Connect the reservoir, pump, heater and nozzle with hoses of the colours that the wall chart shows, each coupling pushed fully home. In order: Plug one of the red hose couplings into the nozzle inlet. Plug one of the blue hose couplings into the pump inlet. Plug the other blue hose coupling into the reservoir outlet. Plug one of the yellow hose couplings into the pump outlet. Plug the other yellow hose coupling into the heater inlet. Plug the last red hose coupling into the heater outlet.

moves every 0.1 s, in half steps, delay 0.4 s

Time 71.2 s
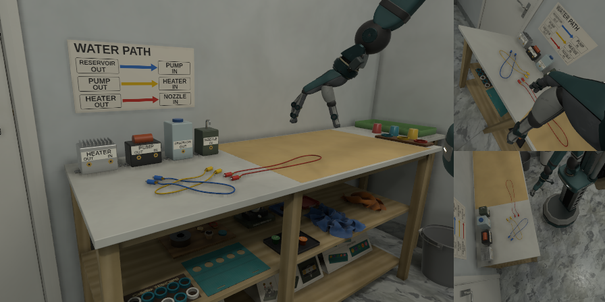C515 R561532444500600499419500559096t515488623i521606624m504606625e635414396

hold
B500500502
B500500508
B500500518
B500500528
B500500536
R499500498 B500500544
B500500551
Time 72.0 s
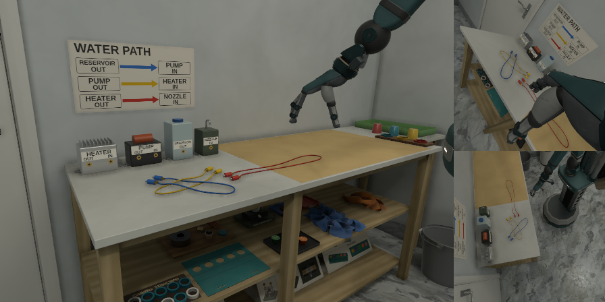C515 R560532443500600499418500558096t515488623i521606624m504606625e635414395

B500500559
B500500565
B500500571
B500500576
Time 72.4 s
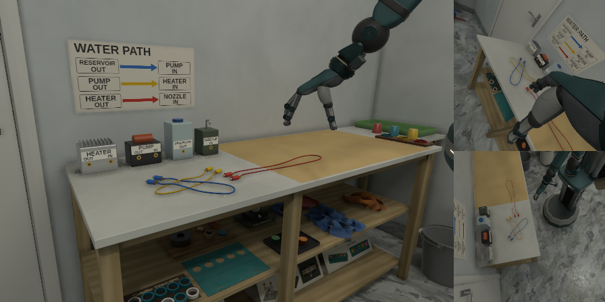C515 R554532432500600499413500549096t515488623i521606624m504606625e634414394

B500500580
B500500584
B500500586
R500500497 B500500587
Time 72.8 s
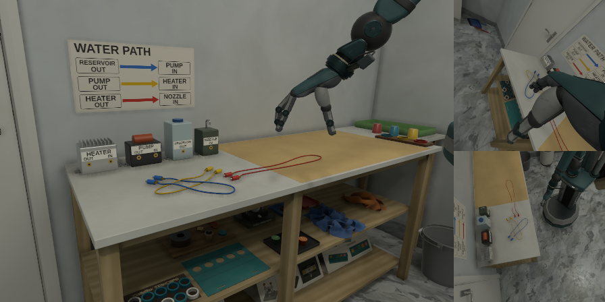C515 R546532412500600499405500531096t515488623i521606624m504606625e632414390

B500500587
B500500587
B500500587
B500500583
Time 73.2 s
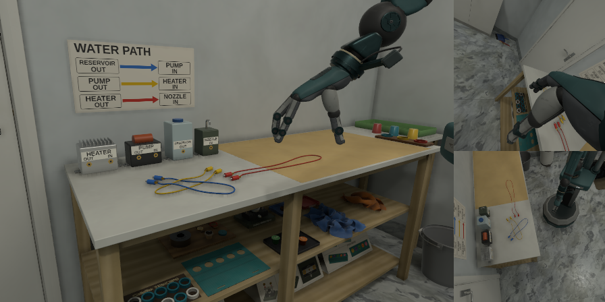C515 R542532386500600499400500508096t515488623i521606624m504606625e631414385

B500500580
B500500575
R500500500 B500500570
B500500564
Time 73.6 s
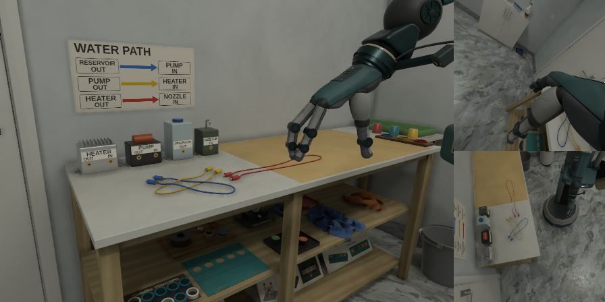C515 R545532358500600499402500483096t515488623i521606624m504606625e631414379

B500500558
R498500501 B500500551
B500500542
B500500534
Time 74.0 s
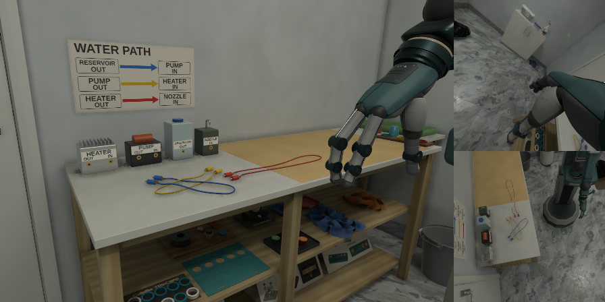C515 R552532336500600499407500462096t515488623i521606624m504606625e632414374

B500500525
B500500516
R500500503 B500500507
B506500502
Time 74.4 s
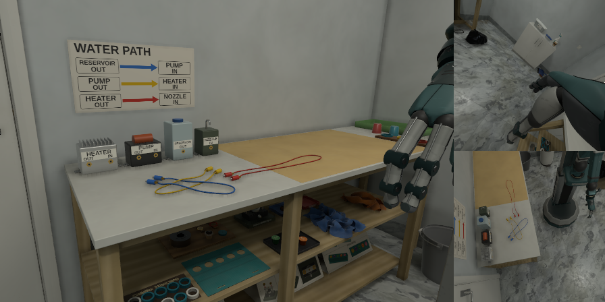C515 R560532322500600499413500450096t515488623i521606624m504606625e634414371

B517500500
B531500499
B544500499
B554500499
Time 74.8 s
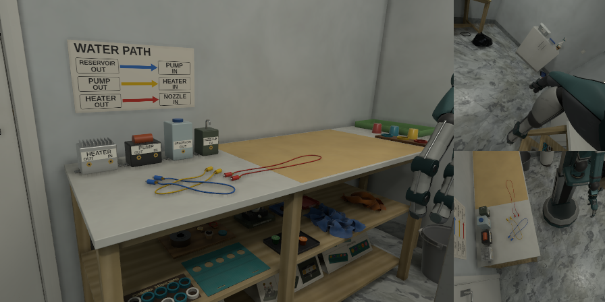C515 R562532319500600499415500447096t515488623i521606624m504606625e634414370

B561500500
R499500498 B566500500
B567500500
B565500500
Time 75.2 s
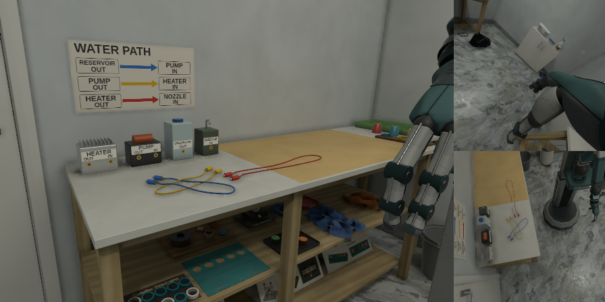C515 R550532312500600499415500447096t515488623i521606624m504606625e625414364

B560500500
B553500500
B542500500
B530500500
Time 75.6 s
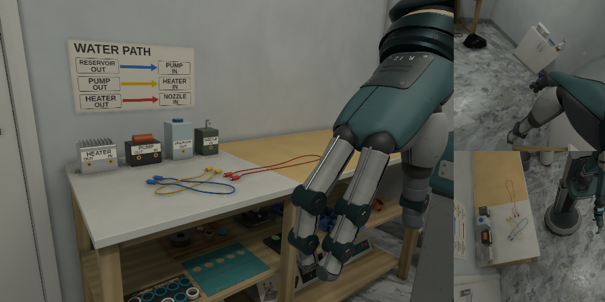C515 R527532297500600499415500447096t515488623i521606624m504606625e603414351

B516500500
hold
hold
hold
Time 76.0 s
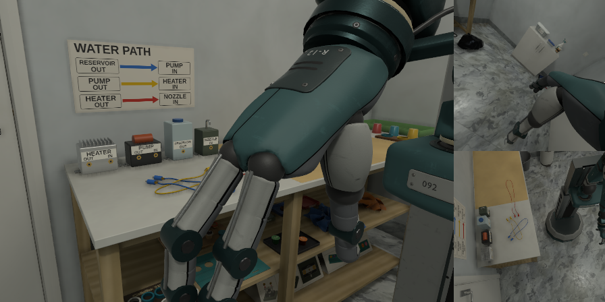C515 R510532287501600500415500447096t515488623i521606624m504606625e584414339

hold
hold
B500500497
B500500489
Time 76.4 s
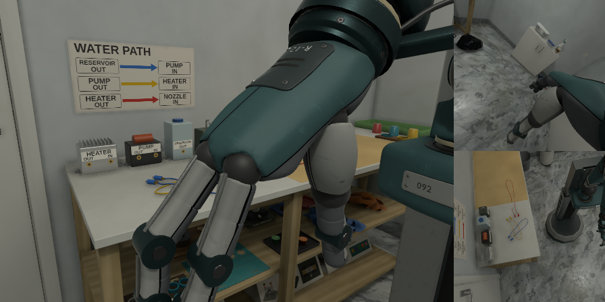C515 R508532286500600499415500447096t515488623i521606624m504606625e581414337

B500500478
R498500501 B500500466
B500500455
B500500445
